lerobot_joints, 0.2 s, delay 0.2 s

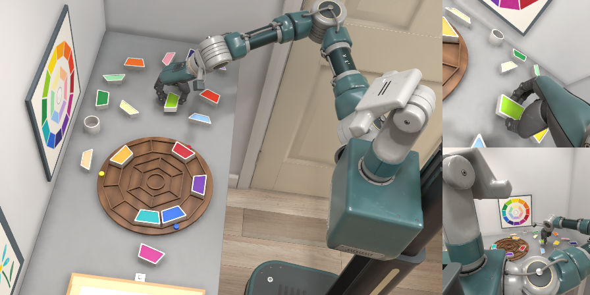R joints 116 69 -120 108 71 -54 47, 563 -292 40, -1 1 -100, 100 -1 -1, 30, tips 15 23 124, 24 67 125, 7 68 125, -10 40 59, -21 39 54. Torso joints 574. Base. Camera 359 693 1181, 2 -60 -80, -98 -19 11
{"j1.pos": 116.3, "j2.pos": 68.6, "j3.pos": -119.7, "j4.pos": 107.9, "j5.pos": 71.4, "j6.pos": -54.5, "j7.pos": 47.2, "grip.pos": 31, "thumb_x.pos": 15.0, "thumb_y.pos": 22.7, "thumb_z.pos": 124.2, "index_x.pos": 24.3, "index_y.pos": 66.9, "index_z.pos": 125.5, "middle_x.pos": 6.7, "middle_y.pos": 67.8, "middle_z.pos": 125.2, "ring_x.pos": -9.5, "ring_y.pos": 39.9, "ring_z.pos": 59.3, "little_x.pos": -21.0, "little_y.pos": 39.4, "little_z.pos": 53.8, "t1.pos": 573.9, "forward.pos": 0.0, "left.pos": 0.0, "turn_left.pos": 0.0}

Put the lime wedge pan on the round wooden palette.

{"j1.pos": 117.4, "j2.pos": 56.0, "j3.pos": -117.8, "j4.pos": 106.0, "j5.pos": 78.0, "j6.pos": -53.0, "j7.pos": 45.5, "grip.pos": 15, "thumb_x.pos": 17.0, "thumb_y.pos": 41.8, "thumb_z.pos": 119.5, "index_x.pos": 22.8, "index_y.pos": 56.3, "index_z.pos": 122.7, "middle_x.pos": 6.3, "middle_y.pos": 59.1, "middle_z.pos": 122.4, "ring_x.pos": -10.5, "ring_y.pos": 41.7, "ring_z.pos": 56.8, "little_x.pos": -21.3, "little_y.pos": 41.2, "little_z.pos": 50.7, "t1.pos": 573.4, "forward.pos": 0.2, "left.pos": 0.2, "turn_left.pos": 0.0}
